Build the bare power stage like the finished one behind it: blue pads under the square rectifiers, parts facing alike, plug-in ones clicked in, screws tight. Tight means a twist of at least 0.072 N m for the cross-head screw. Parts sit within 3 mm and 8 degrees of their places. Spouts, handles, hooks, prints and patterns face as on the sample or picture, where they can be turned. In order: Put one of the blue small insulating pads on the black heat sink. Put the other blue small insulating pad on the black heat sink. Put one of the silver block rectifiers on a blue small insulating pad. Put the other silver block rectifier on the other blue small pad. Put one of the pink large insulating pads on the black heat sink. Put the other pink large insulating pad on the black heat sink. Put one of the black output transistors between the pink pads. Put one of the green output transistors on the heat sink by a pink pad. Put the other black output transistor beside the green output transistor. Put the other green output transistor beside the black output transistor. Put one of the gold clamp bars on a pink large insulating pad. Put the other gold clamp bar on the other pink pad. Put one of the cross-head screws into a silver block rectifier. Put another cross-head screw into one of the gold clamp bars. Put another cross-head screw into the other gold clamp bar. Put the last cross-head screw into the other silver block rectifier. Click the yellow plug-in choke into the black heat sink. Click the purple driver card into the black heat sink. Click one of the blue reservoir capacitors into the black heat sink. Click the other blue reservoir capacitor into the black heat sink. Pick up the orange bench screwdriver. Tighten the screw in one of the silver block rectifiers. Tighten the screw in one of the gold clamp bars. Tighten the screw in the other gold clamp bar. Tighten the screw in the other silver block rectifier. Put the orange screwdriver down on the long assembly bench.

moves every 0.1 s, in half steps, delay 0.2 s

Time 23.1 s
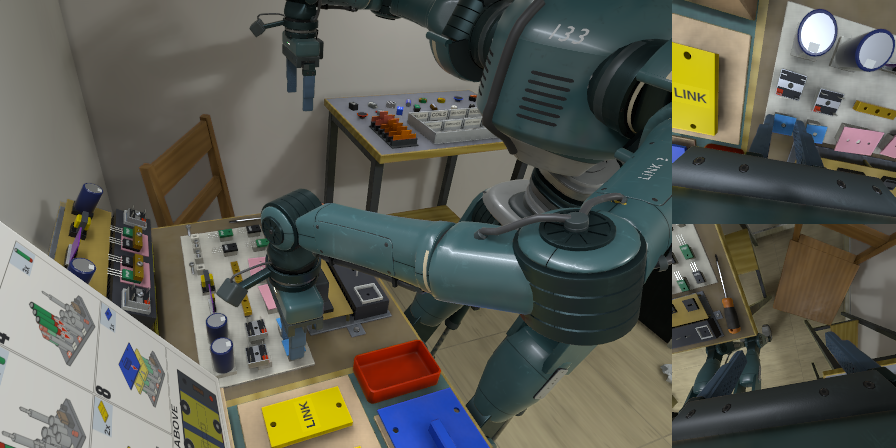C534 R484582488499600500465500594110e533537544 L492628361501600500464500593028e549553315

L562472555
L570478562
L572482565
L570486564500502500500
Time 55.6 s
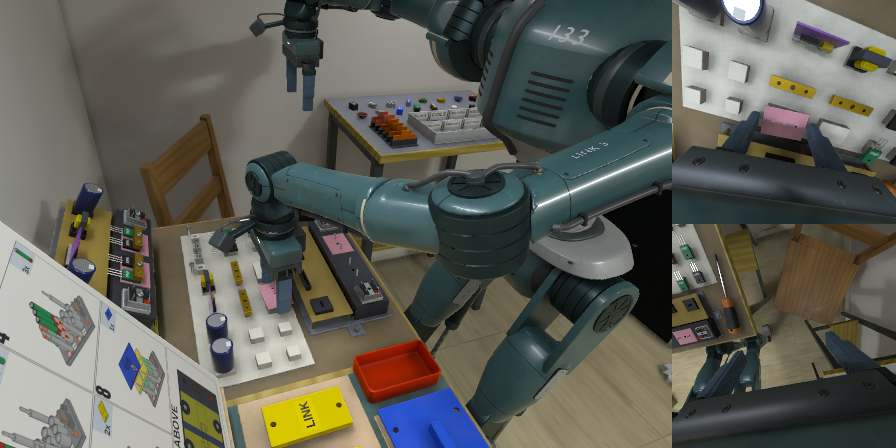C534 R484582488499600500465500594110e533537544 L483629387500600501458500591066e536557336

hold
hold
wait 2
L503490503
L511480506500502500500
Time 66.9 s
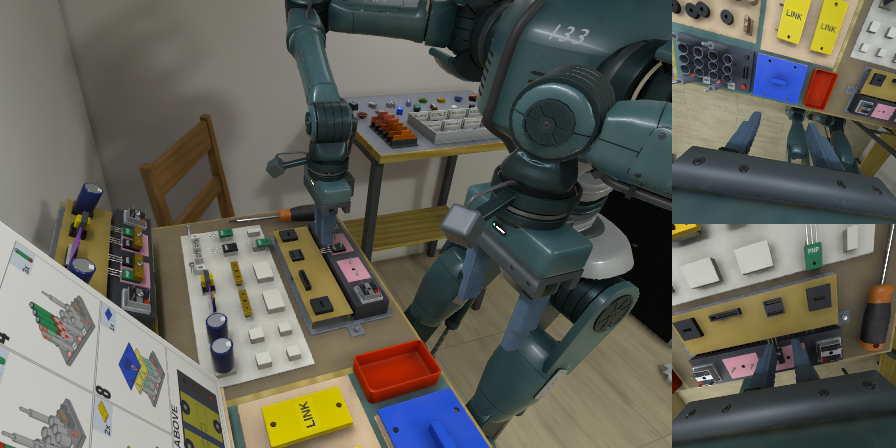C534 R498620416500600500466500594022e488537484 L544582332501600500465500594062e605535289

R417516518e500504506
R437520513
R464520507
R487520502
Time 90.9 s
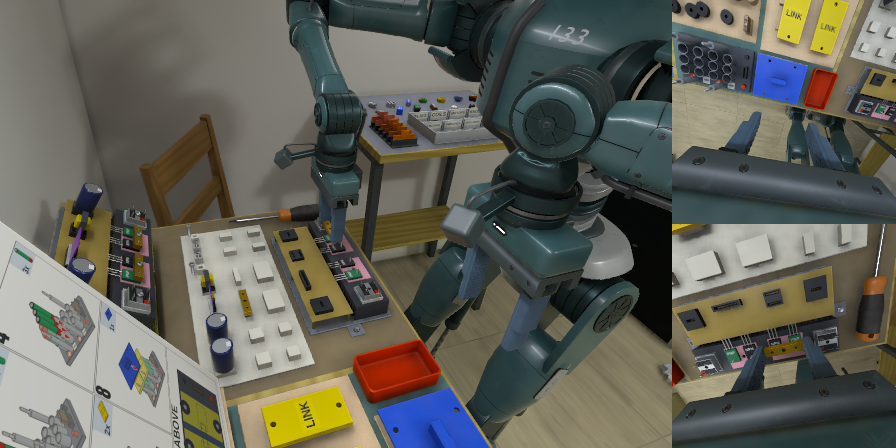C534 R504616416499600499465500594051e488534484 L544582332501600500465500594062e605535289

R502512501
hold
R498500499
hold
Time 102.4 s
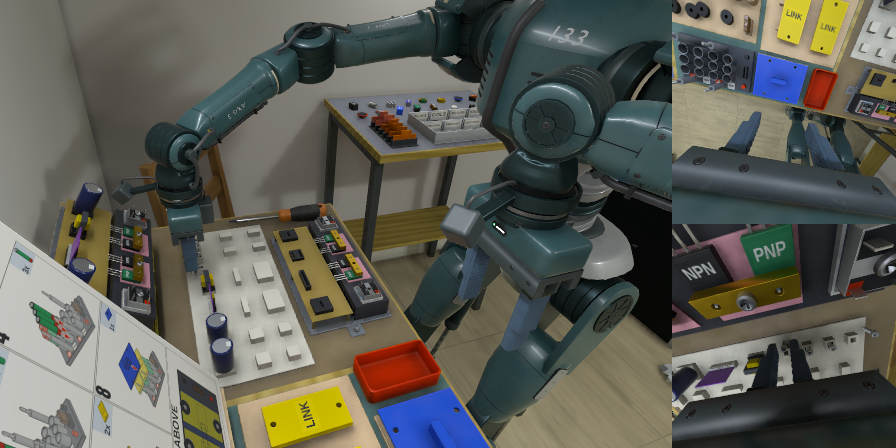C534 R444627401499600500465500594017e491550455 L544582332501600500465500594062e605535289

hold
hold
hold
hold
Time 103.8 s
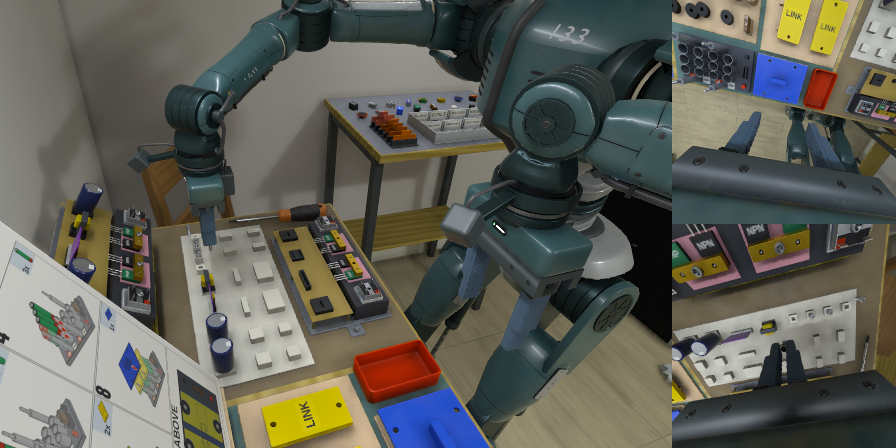C534 R456611398499600500465500594008e488537463 L544582332501600500465500594062e605535289

R607498480
R607498480
R608498478
R606498477
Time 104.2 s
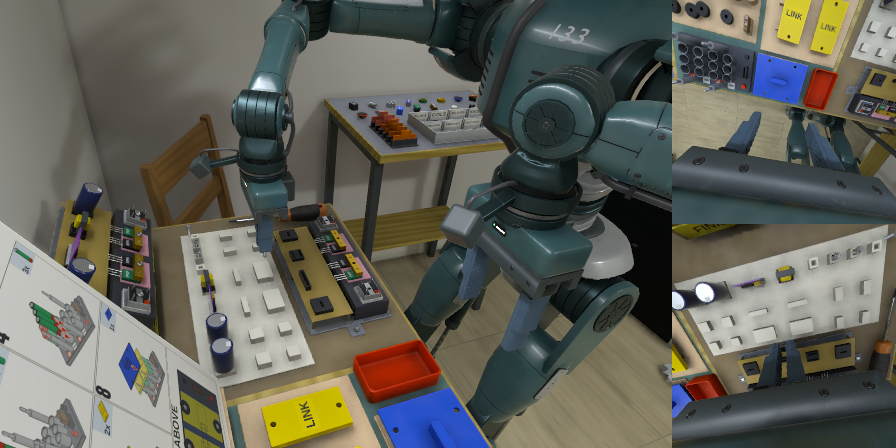C534 R479610393499600500465500594008e488533464 L544582332501600500465500594062e605535289

R607498480
R605502481e512490456
R588508482
R570512485
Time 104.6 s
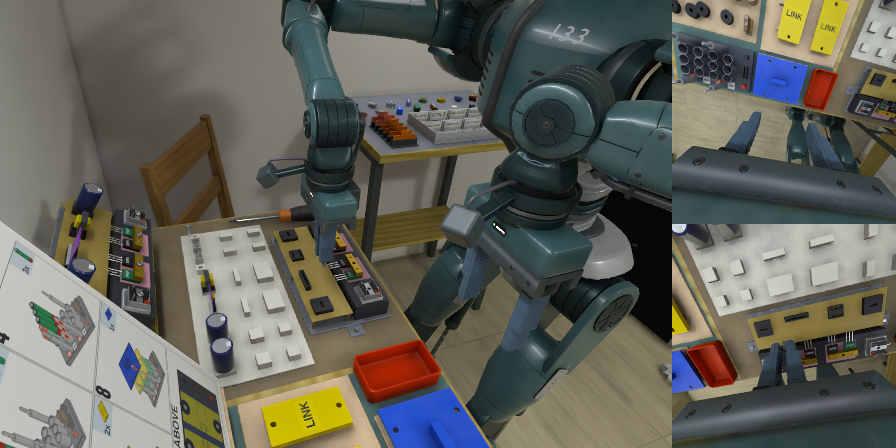C534 R503609388499600499465500594008e489532458 L544582332501600500465500594062e605535289

R540516492
R515520499
hold
R500504500
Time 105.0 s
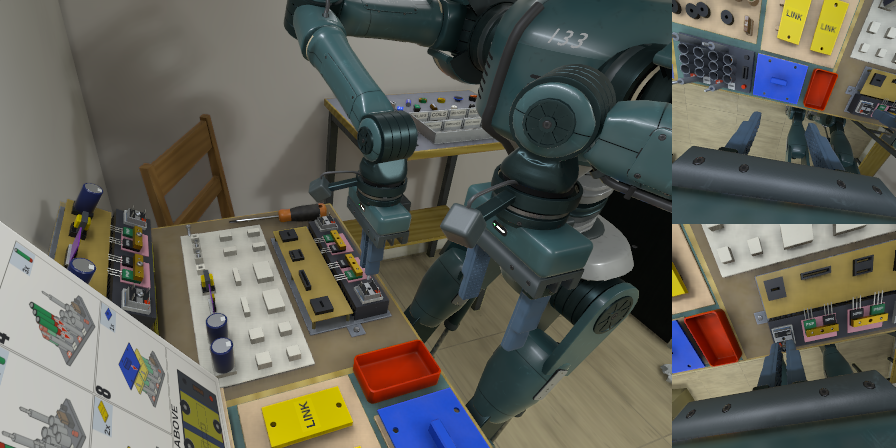C534 R519612384499600499465500594008e492532450 L544582332500600500465500594062e605536289

hold
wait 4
R500506500501500498500
R500514500
R500518500499502497500
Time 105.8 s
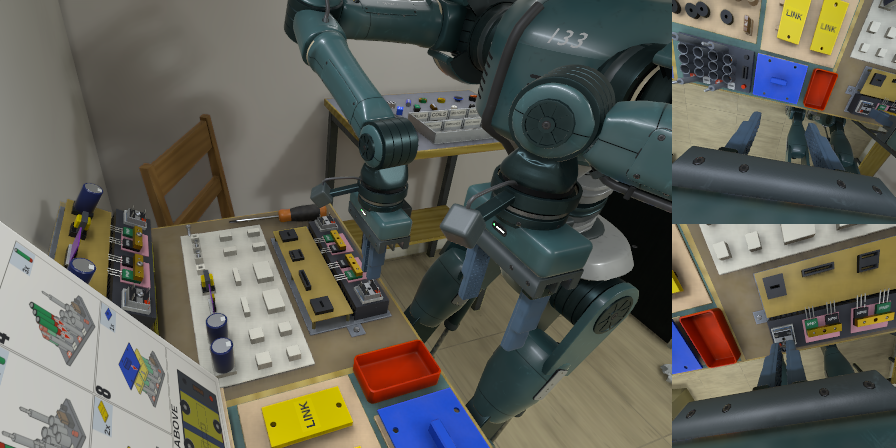C534 R519614385499600499465500594008e492533449 L544582332501600500465500594062e605536289

R501518498
R500518500500500500500
R502516501
hold
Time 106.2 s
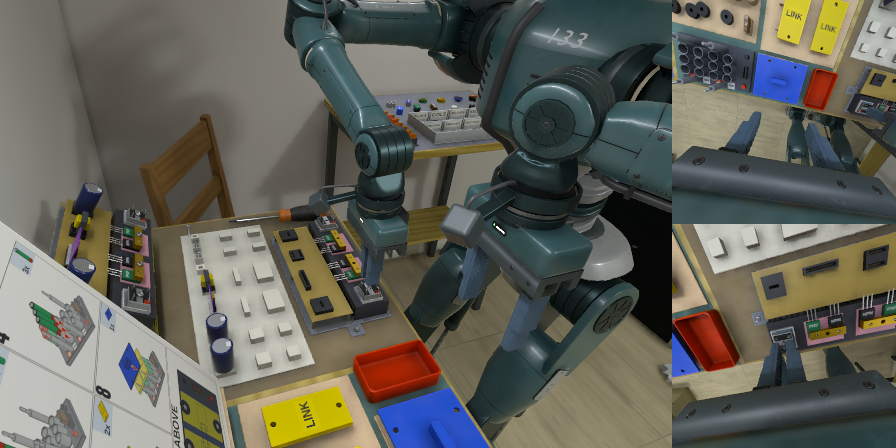C534 R519617384501600499466501594008e492536449 L544582332501600500465500594062e605536289

R500502500
hold
hold
R500500500500500500505
hold
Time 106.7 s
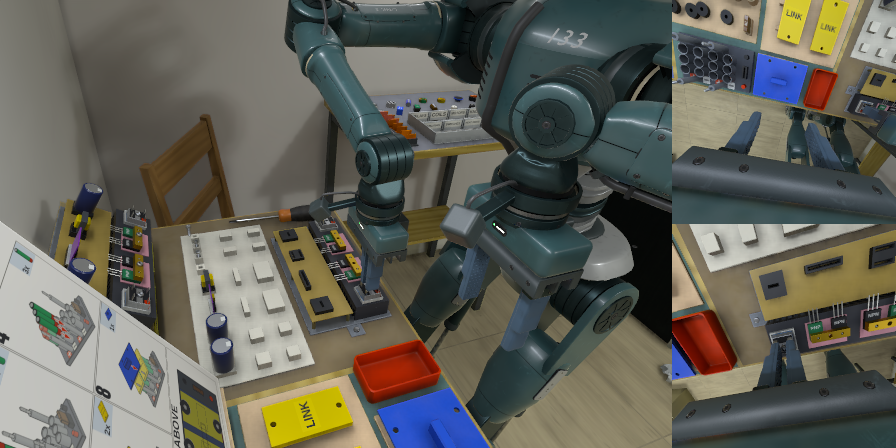C534 R519619384501600499465501594008e492537449 L544582332501600500465500594062e605536289

hold
hold
R498494499
R496484501
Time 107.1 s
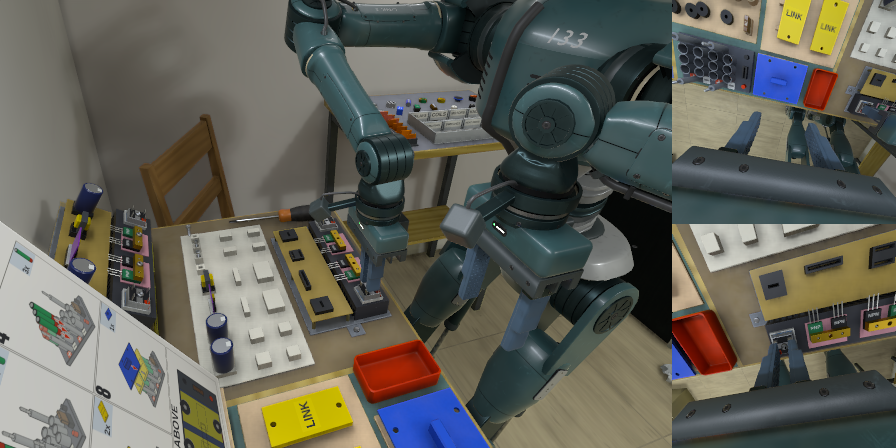C534 R519619384501600499465501594013e492537449 L544582332501600500465500594062e605536289

R477480507
R448484517
R423492526500500500504
R404500530
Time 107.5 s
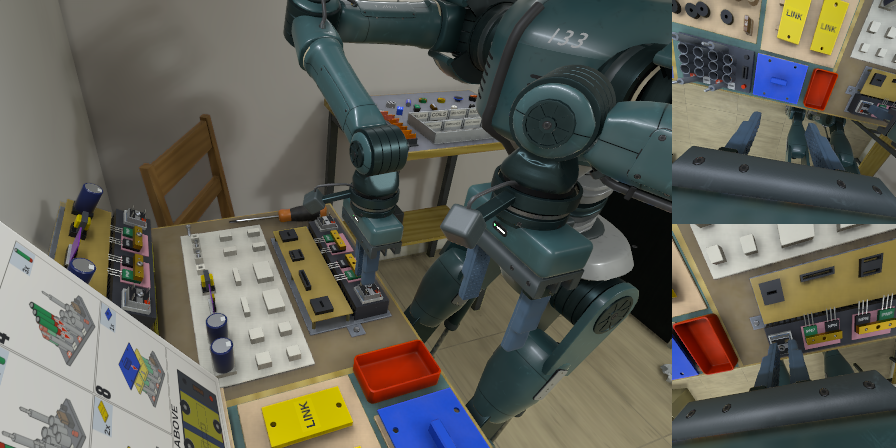C534 R515616386501600499465501594013e491535451 L544582332500600500465500594062e605536289

R397504532
R397506532
R397506532
R397506532
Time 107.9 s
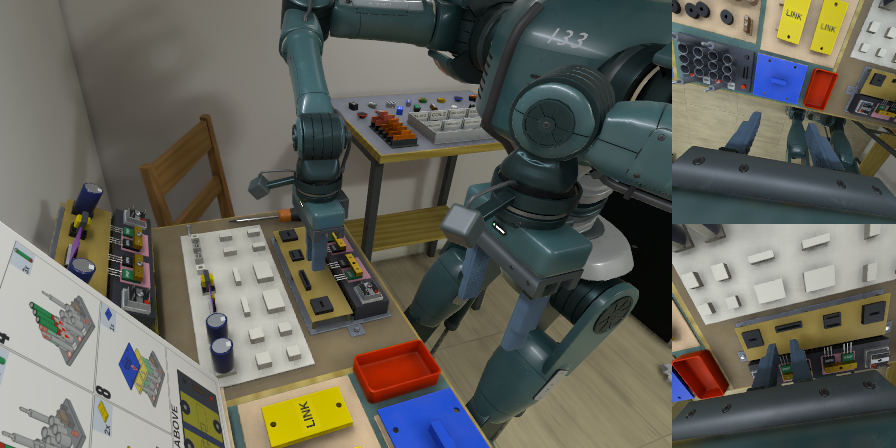C534 R494616393501600499465501594017e489535462 L544582332500600500465500594062e605536289

R395506532501500503500
R395506532
R395508534
R397510532
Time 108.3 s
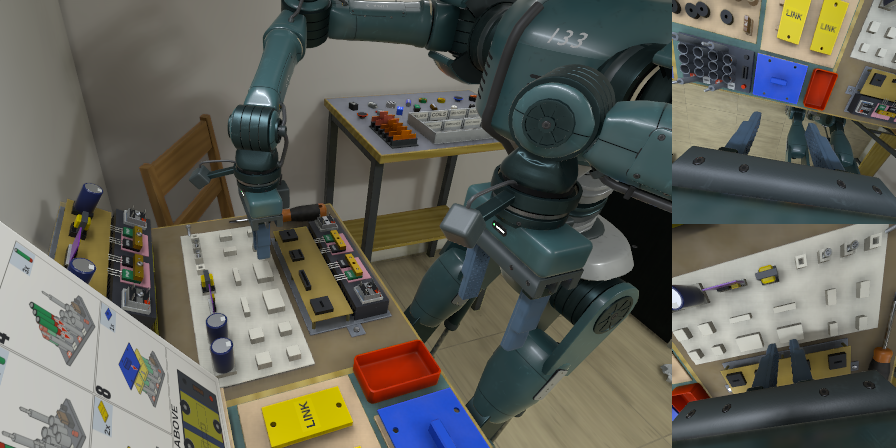C534 R472617400500600500465500594017e488538469 L544582332500600500465500594062e605536289

R402512530499500502500
R419516524
R445518516
R474522509
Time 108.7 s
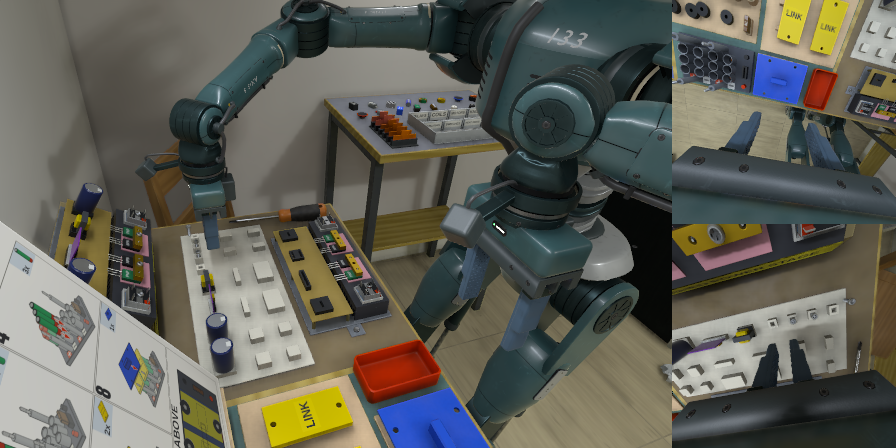C534 R450620408500600500465500594017e488542469 L544582332501600500465500594062e605536289

R493518502
hold
hold
hold
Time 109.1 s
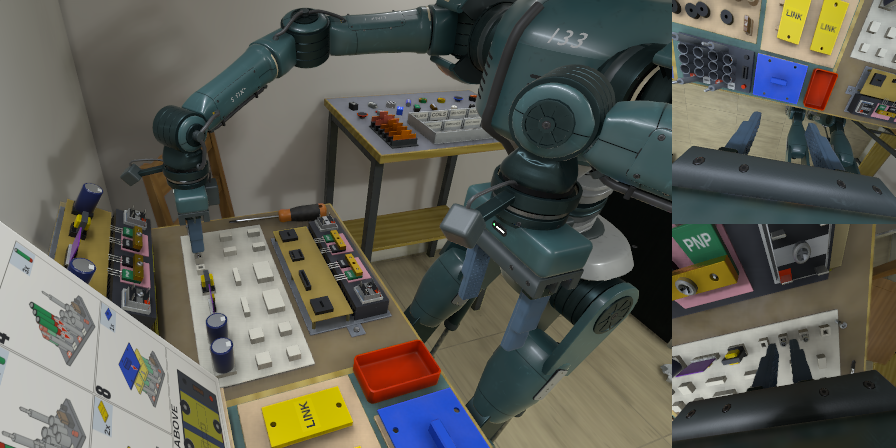C534 R444624410500600500465500594017e488546466 L544582332501600500465500594062e605536289

R498504499
R498510499
R500514500
R500514500
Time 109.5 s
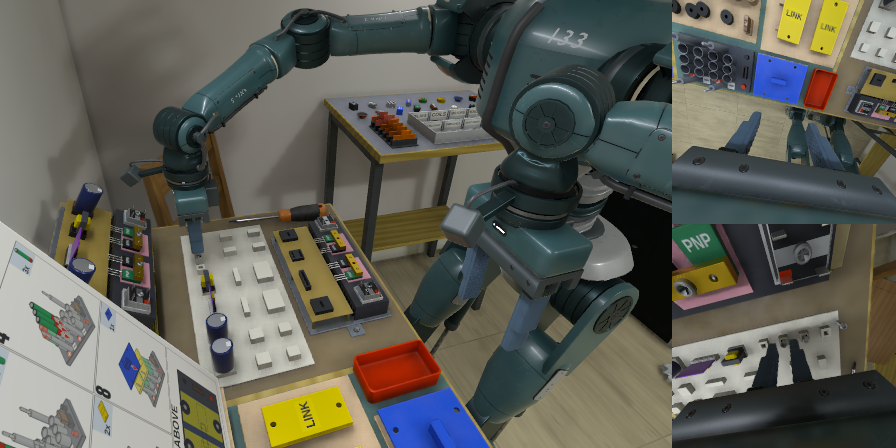C534 R444624410499600500465500594017e488546466 L544582332501600500465500594062e605536289

hold
hold
R500500500500500500490
hold
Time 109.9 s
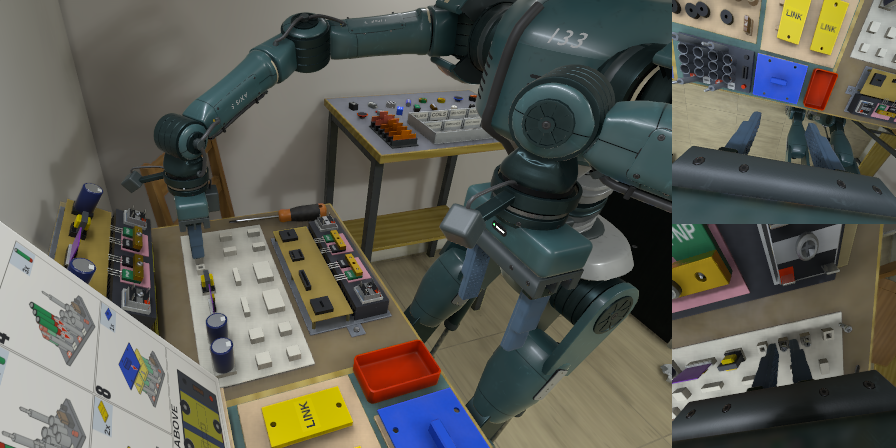C534 R444626410500600500465500594017e489548465 L544582332501600500465500594062e605536289

hold
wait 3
R500492500
R500480500
R503468499e498476508
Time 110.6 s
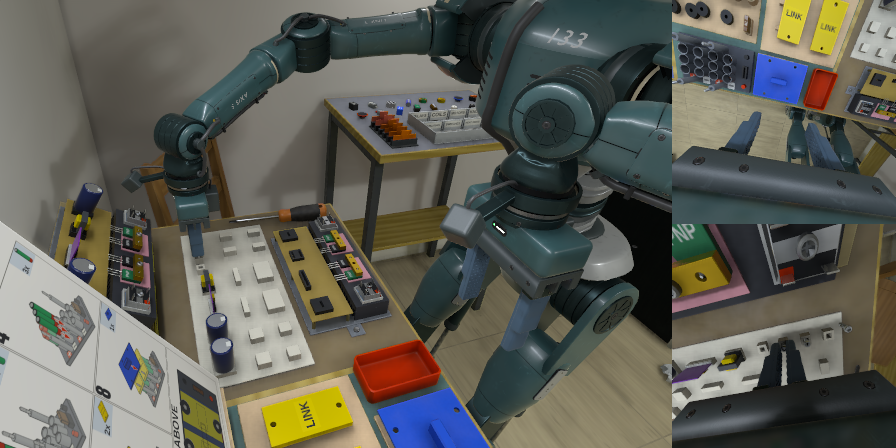C534 R444626410500600500465500594008e489548465 L544582332501600500465500594062e605536289

R507460498e497470510
R524446497e495458522
R548440494e497454530
R574452492
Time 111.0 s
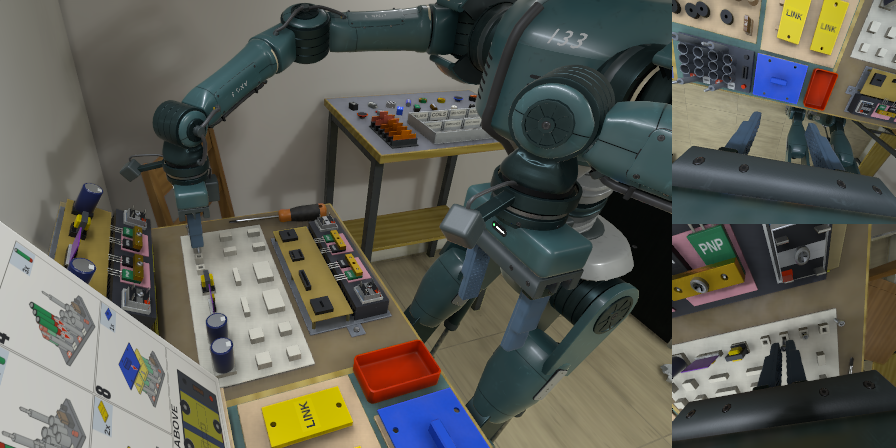C534 R445620409499600500465500594008e488543467 L544583332501600500465500594062e605536289

R592470489
R600488488
R601496486
R600498488
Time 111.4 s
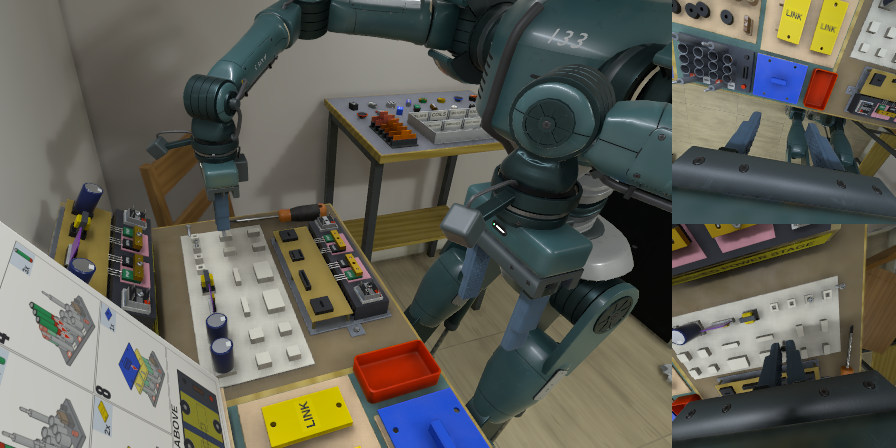C534 R460610407499600500465500594008e488534474 L544582332501600500465500594062e605536289

R603498487
R603498487500500500500
R601498486e502484482
R600500488e502484473
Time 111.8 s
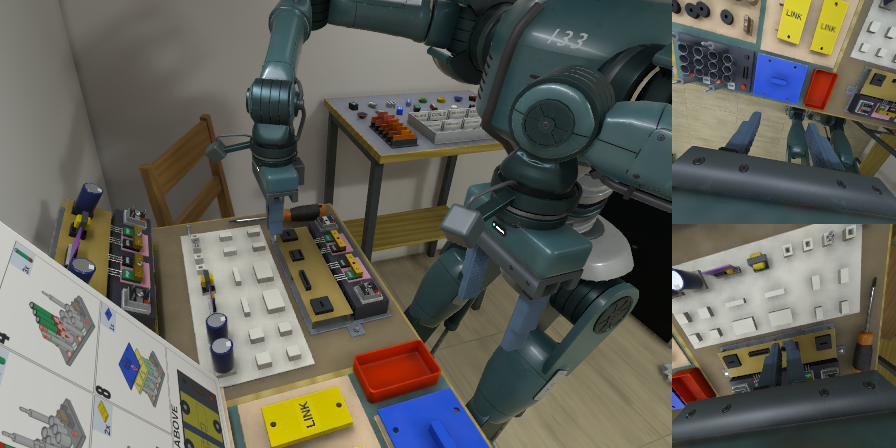C534 R483609404499600500465500594008e488531475 L544582332501600500465500594062e605536289

R599502487
R583508489
R564514491
R535518496
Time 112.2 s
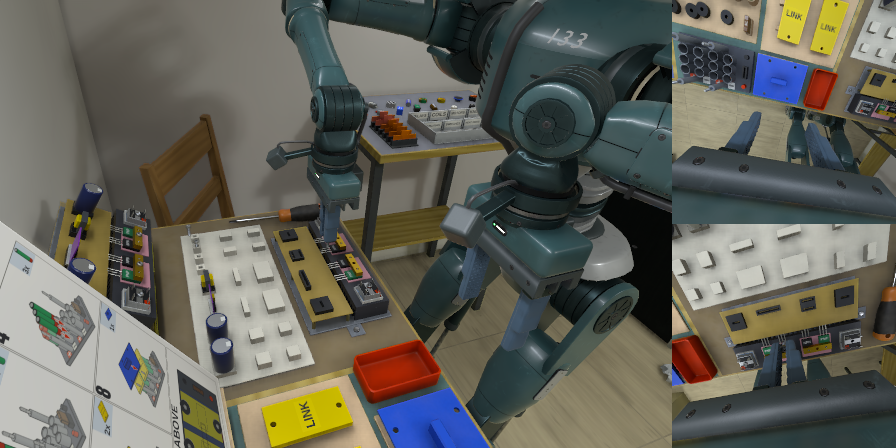C534 R505609401498600499465500594008e488529469 L544582332501600500465500594062e605536289

R513518500
R502512501
hold
hold
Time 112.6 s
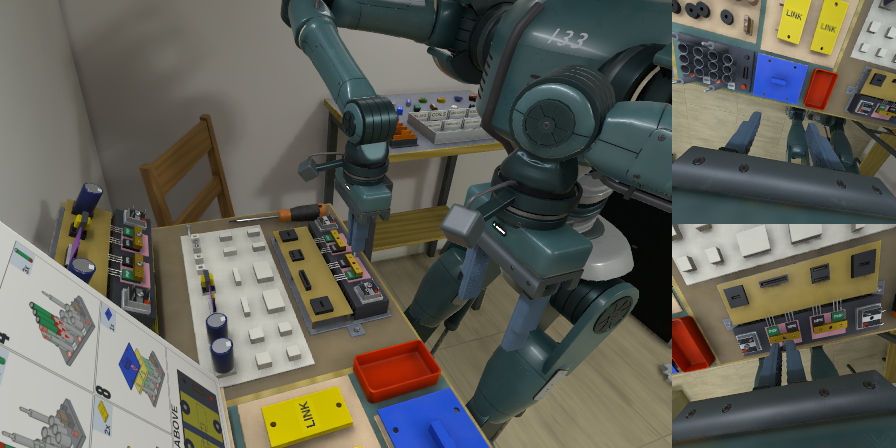C534 R514613399499600500465500594008e489531464 L544582332501600500465500594062e605536289

hold
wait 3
R500506500501500498500
R500512500
R500516500501500498500
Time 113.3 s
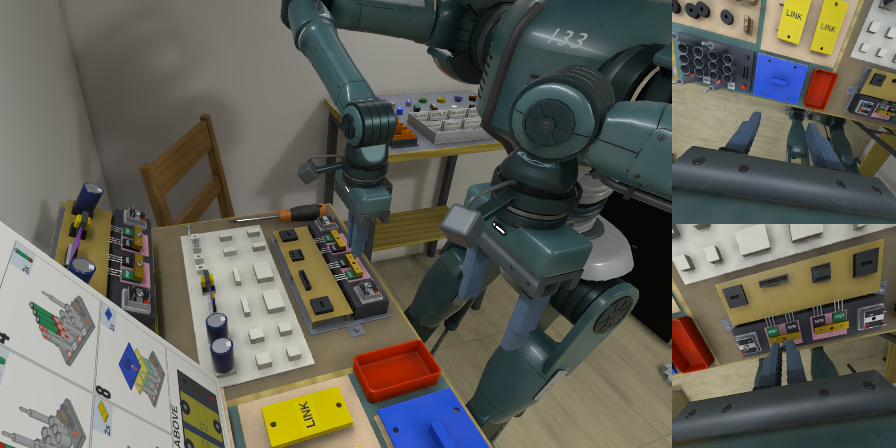C534 R514613399499600499465500594008e489531464 L544582332501600500465500594062e605536289

R498516499
R500516500
R500518500
R500516500
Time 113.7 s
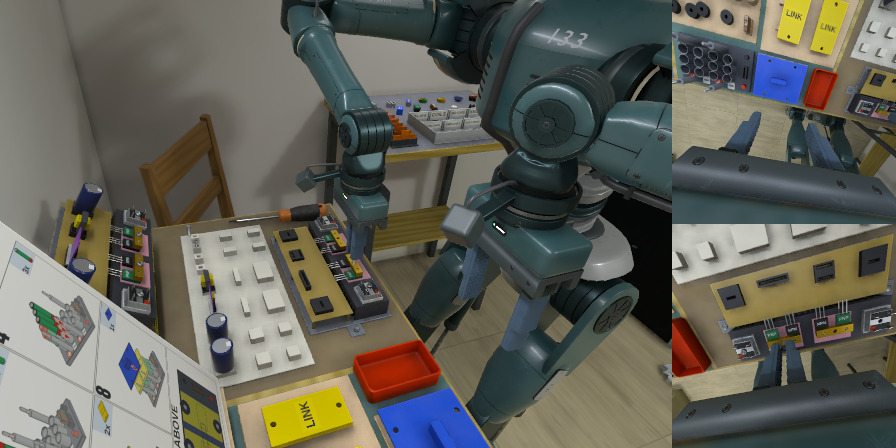C534 R513617399500600500465500594008e488533464 L544582332501600500465500594062e605536289

R500512500
R500506500
R500502500
hold
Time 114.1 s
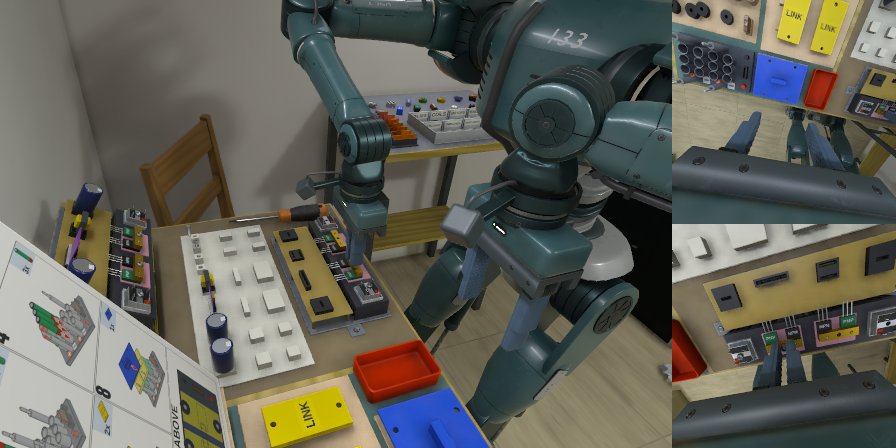C534 R513620400500600500465500594008e488535463 L544582332501600500465500594062e605536289

L500500500
R500502500500500500505
hold
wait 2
R500498500
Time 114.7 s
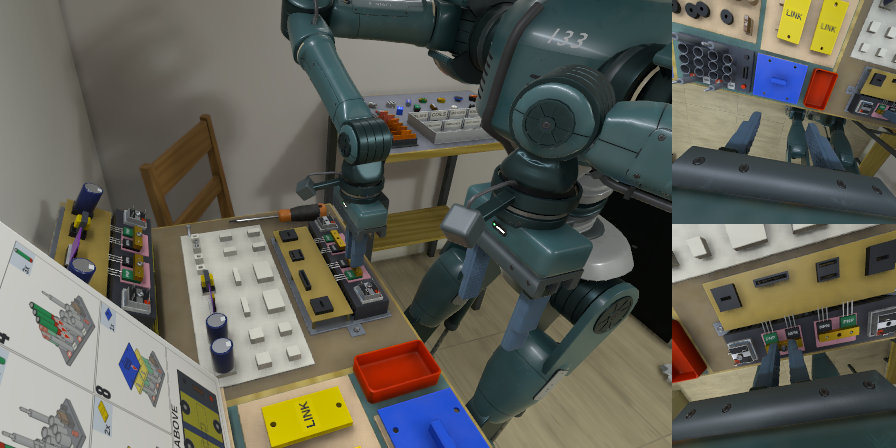C534 R513620400500600500465500594013e488535463 L544582332501600500465500594062e605536289

R498490499
R489482501
R466482508
R439486514500500500504
R416494519
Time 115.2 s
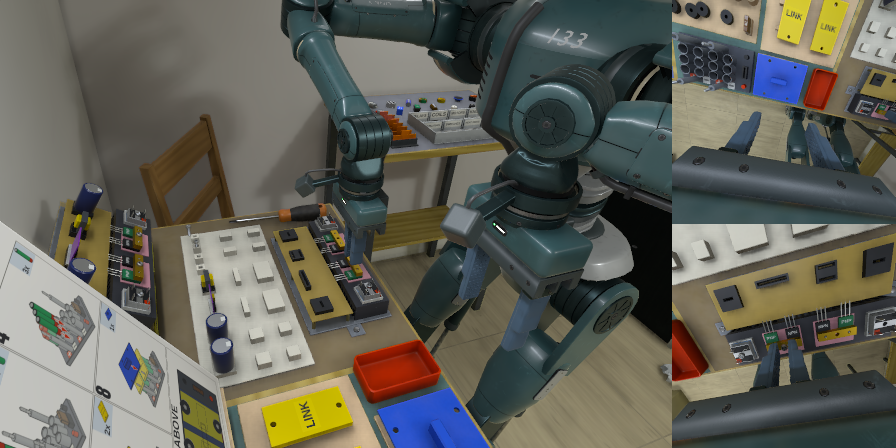C534 R513618400500600500465500594013e488534464 L544582332501600500465500594062e605536289

R405500522
R398504524
R396506524499500502500e500502527
R398506522
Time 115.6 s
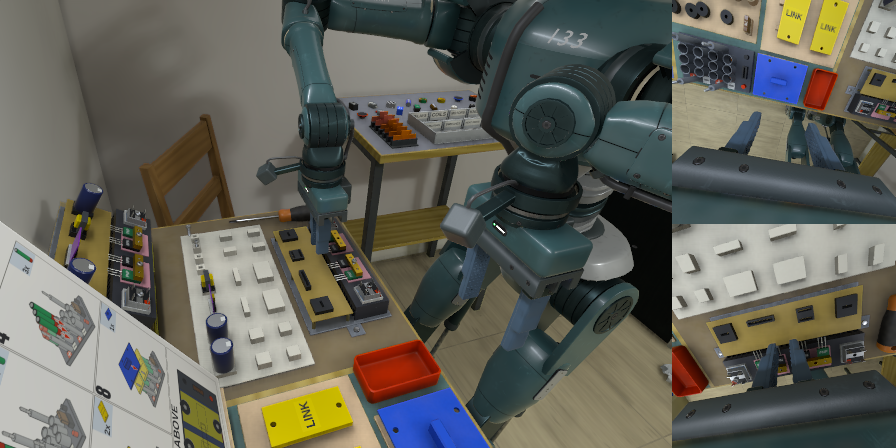C534 R496616404500600500465500594017e488534473 L544582332500600500465500594062e605536289

R398506522
R398506522
R398506522
R401508521
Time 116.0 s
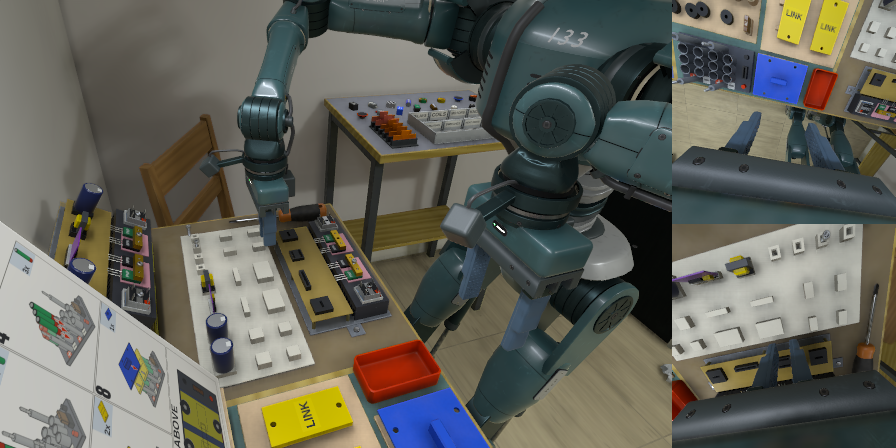C534 R473617409500600500465500594017e488535477 L544582332500600500465500594062e605536289

R401510521
R416514519
R434518515
R462520507
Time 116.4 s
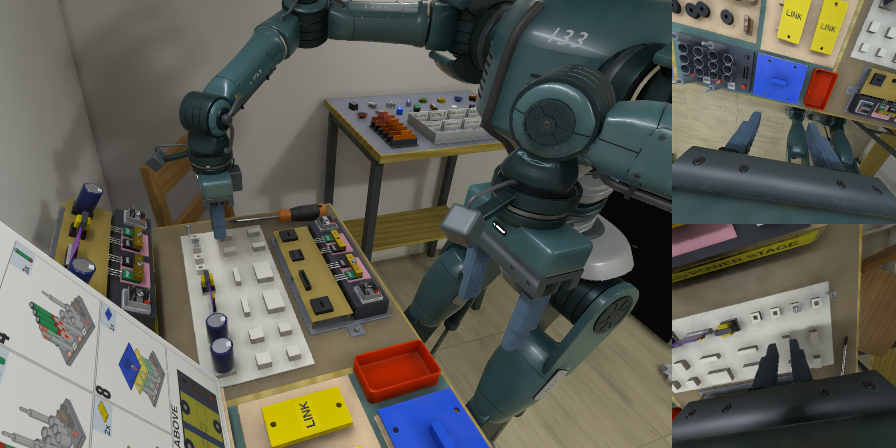C534 R451619415500600500465500594017e488540475 L544582332501600500465500594062e605536289

R487520502
R498510499
hold
hold
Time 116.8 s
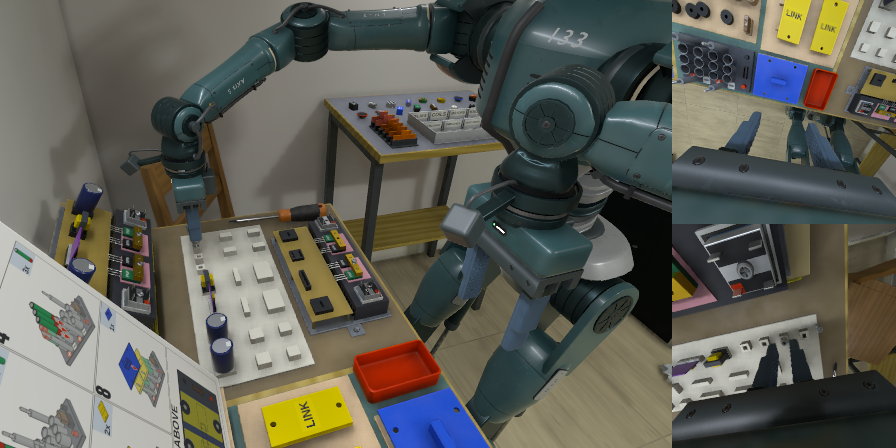C534 R442623417500600500465500594017e488545471 L544582332501600500465500594062e605536289

R500506500499500502500
R500512500
R500514500
R498512499
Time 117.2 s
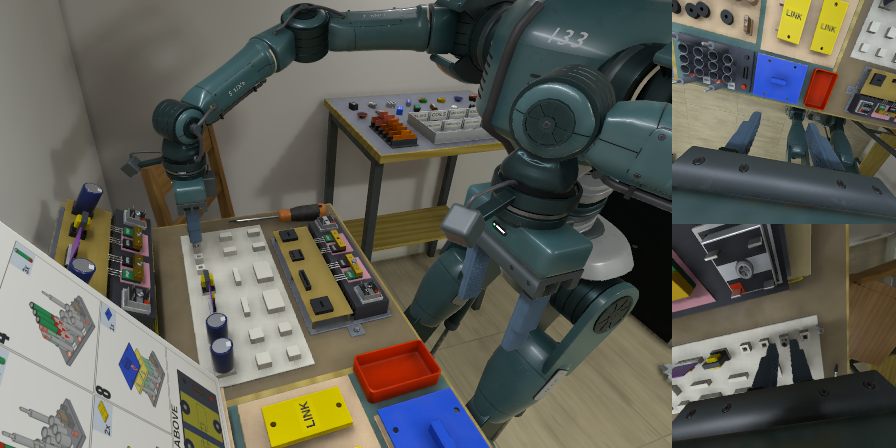C534 R442624417499600500465500594017e488545471 L544582332501600500465500594062e605536289

R500508500
hold
hold
R500500500500500500490
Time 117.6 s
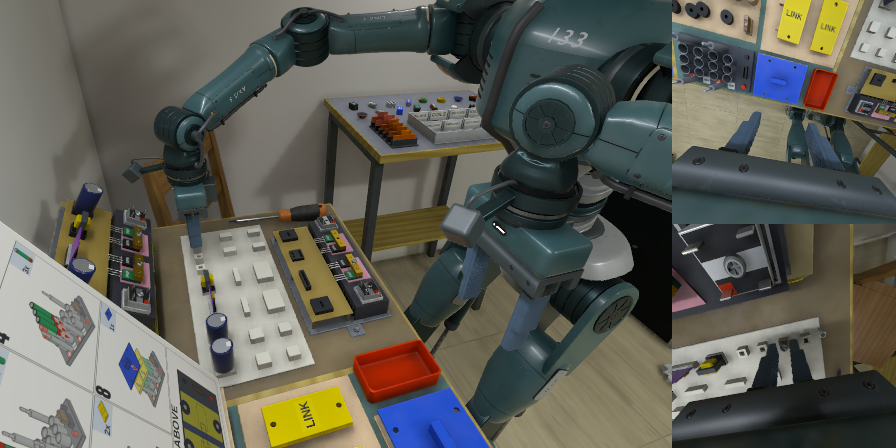C534 R442626417499600500465500594017e488546471 L544582332501600500465500594062e605536289

hold
hold
hold
hold
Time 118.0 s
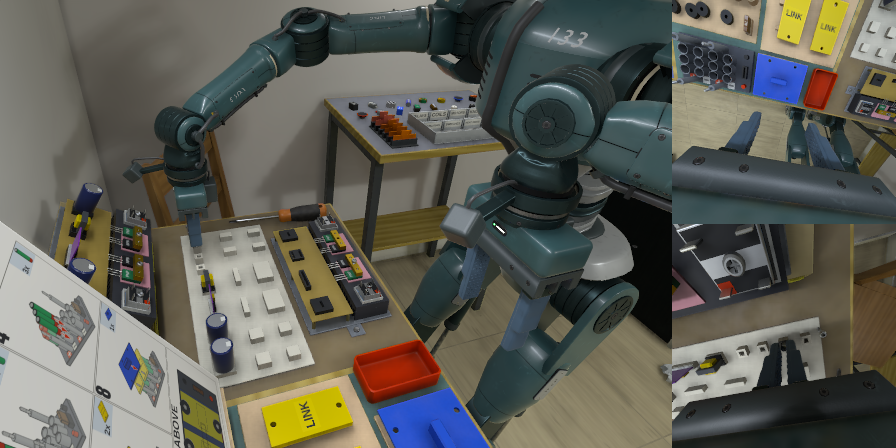C534 R442627417499600500465500594008e488546471 L544582332501600500465500594062e605536289

hold
R500492500
R500482500
R500470500
R504462499
R521450500
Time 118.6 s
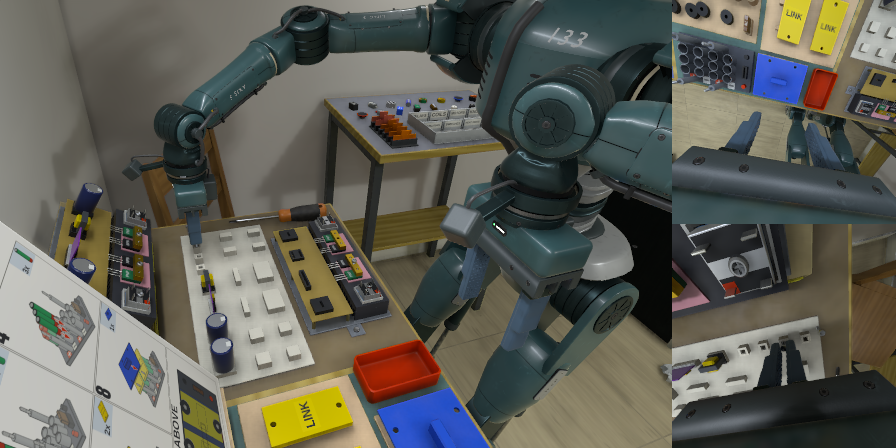C534 R442625417499600500465500594008e488545471 L544582332501600500465500594062e605536289

R539440502e500452534 Le500500500
R566450502
R587468503
R596484503
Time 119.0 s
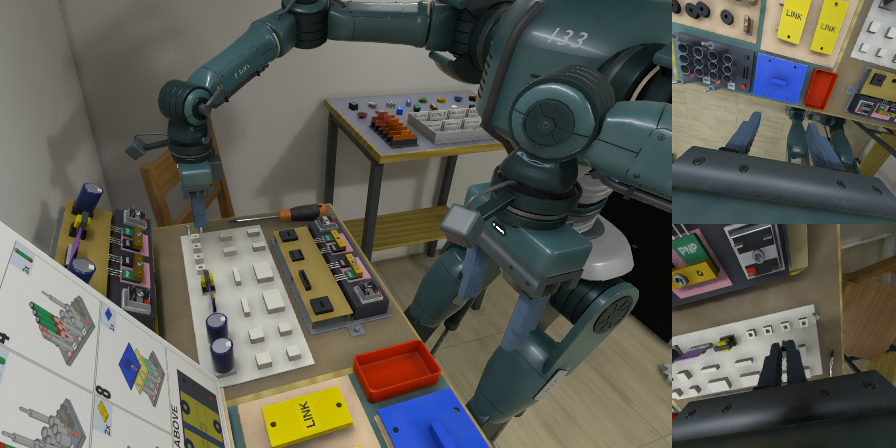C534 R446614417499600499465500594008e488538476 L544582332501600500465500594062e605536289

R597494504
R600498502
R598498502e504482514
R598498502
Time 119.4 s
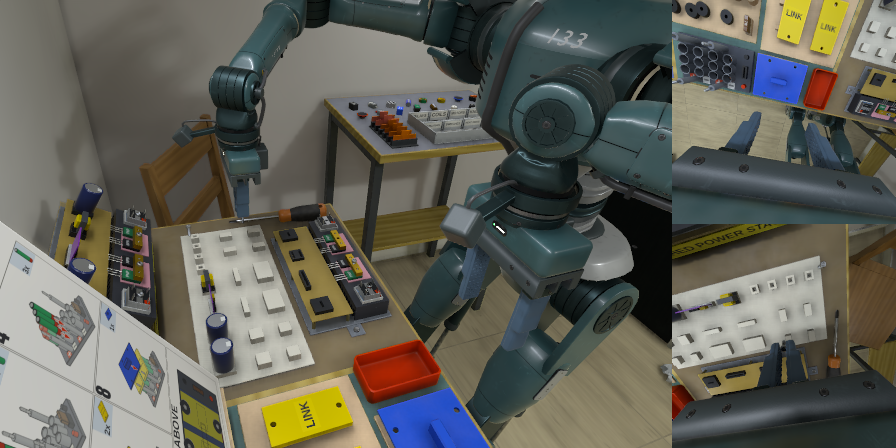C534 R467609417498600499465500594008e489532485 L544582332501600500465500594062e605536289

R600500502
R597502504
R594502503
R579508502
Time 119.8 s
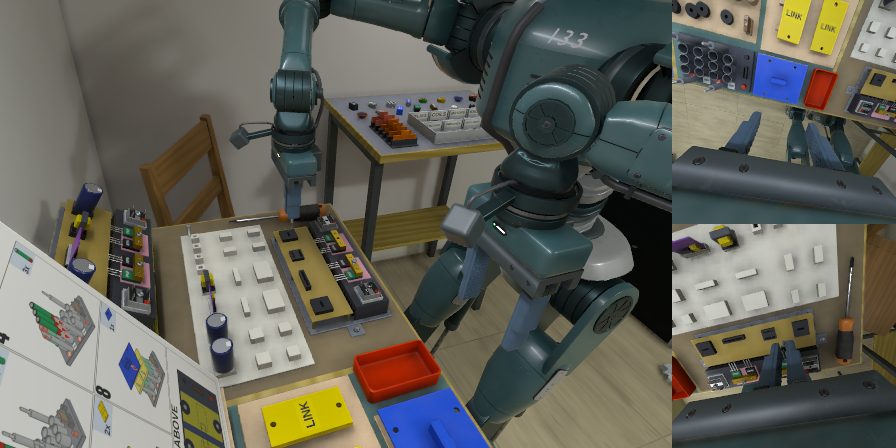C534 R488609417498600499465500594008e490529488 L544582332501600500465500594062e605535289

R559514500
R532518500
R513518500
R502512501
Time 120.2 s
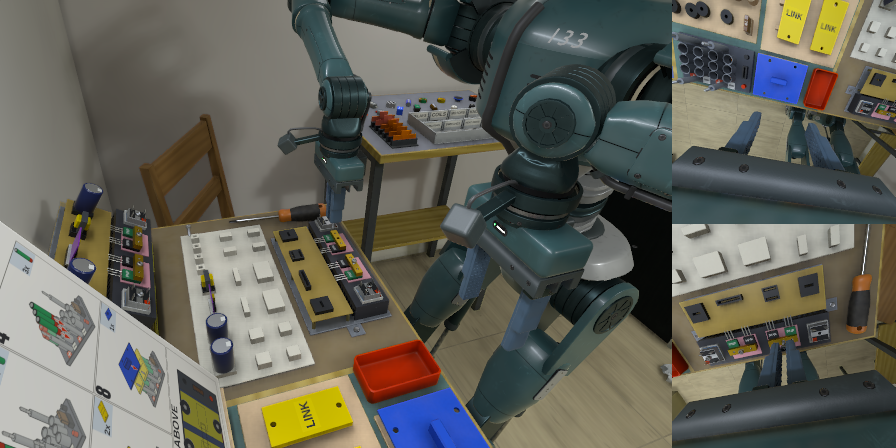C534 R506611417498600499465500594008e489529485 L544582332501600500465500594062e605535289

hold
hold
hold
hold
hold
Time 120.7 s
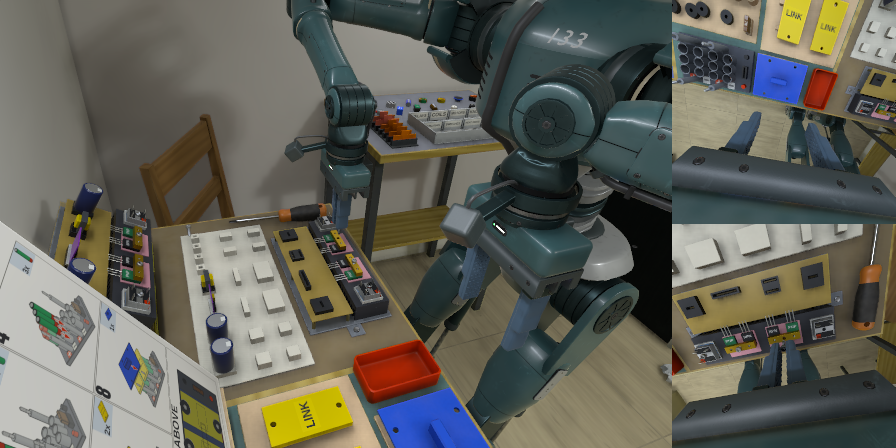C534 R507613417499600499465500594008e489531484 L544582332501600500465500594062e605535289

hold
R500504500
R498510499501500498500
R500516500
R500518500
R500518500e499500489
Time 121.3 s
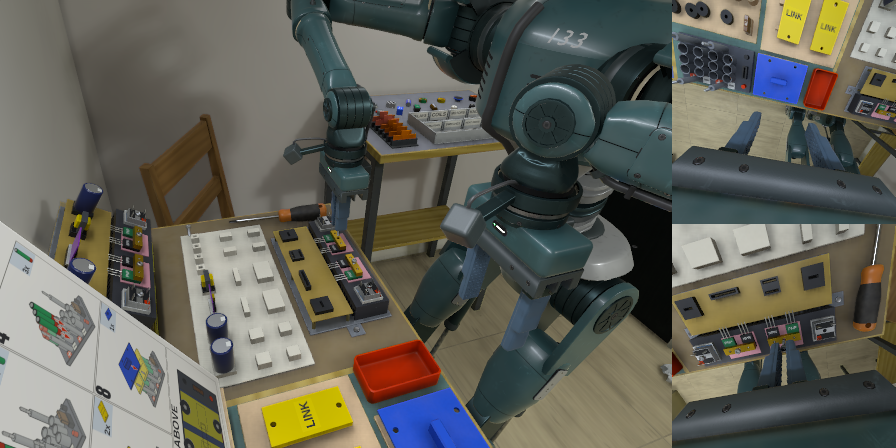C534 R507615417500600499465500594008e489531484 L544582332501600500465500594062e605535289

R500516500e500502494
R500514500
R500512500
R500506500
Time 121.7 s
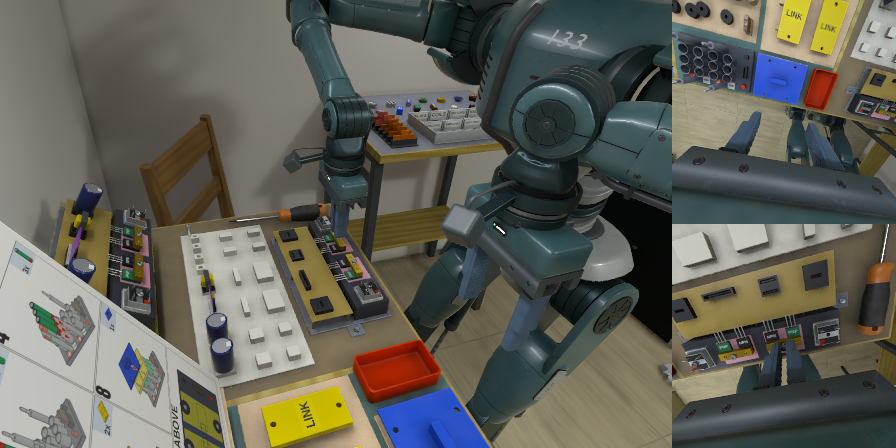C534 R507619417500600500465500594008e488533483 L544583332501600500465500594062e605536289

hold
hold
R500502500500500500505
hold
hold
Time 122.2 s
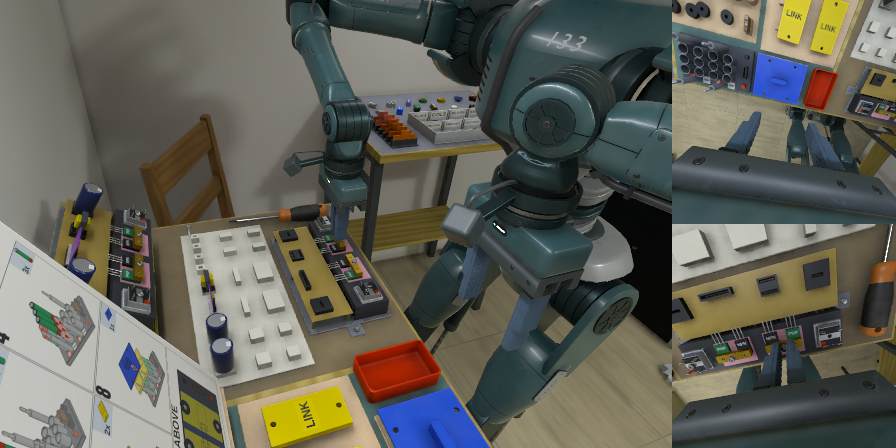C534 R507620417500600500465500594008e488534483 L544582332501600500465500594062e605536289

hold
R498494499
R496484499
R480480502
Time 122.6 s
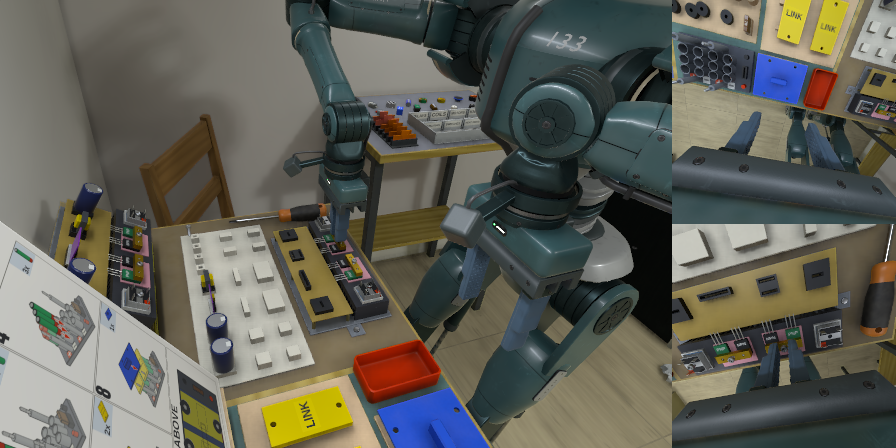C534 R507620417500600500465500594013e488534483 L544582332501600500465500594062e605536289

R453484508
R427490510500500500504
R408498513
R399502514
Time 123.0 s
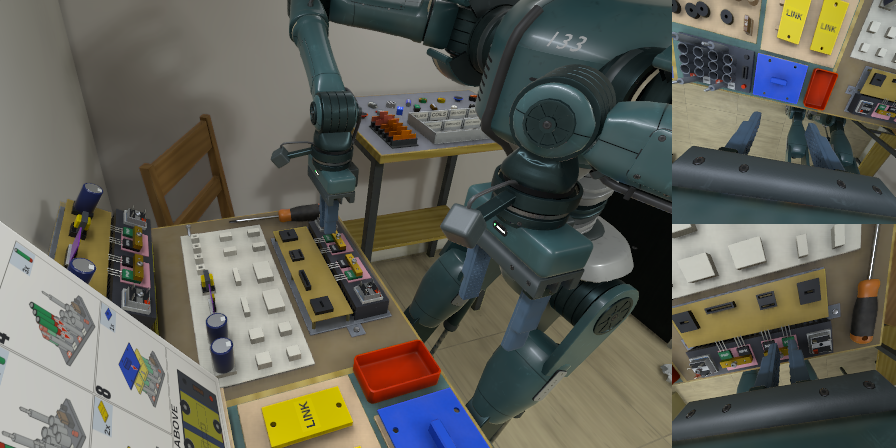C534 R500616418500600500465500594013e489532486 L544582332501600500465500594062e605536289

R399504514
R397506513
R397508513e498508493
R397506513e497506484
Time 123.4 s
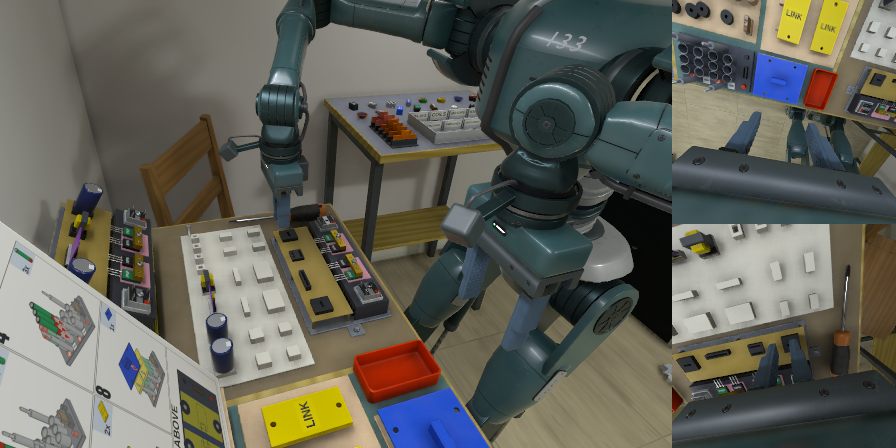C534 R478617422500600500465500594017e490533490 L544582332500600500465500594062e605536289

R397504513
R399506514
R399508514
R406512512
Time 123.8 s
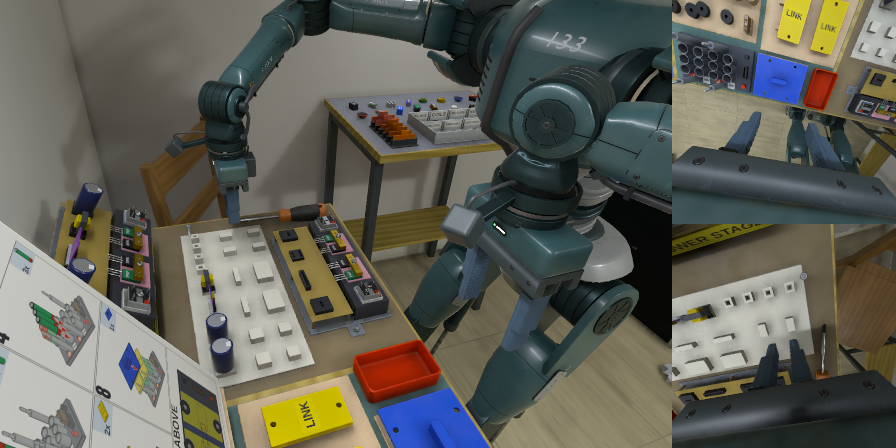C534 R455618425500600500465500594017e489536487 L544582332501600500465500594062e605536289

R425518512
R449520507
R476520503
R494516500
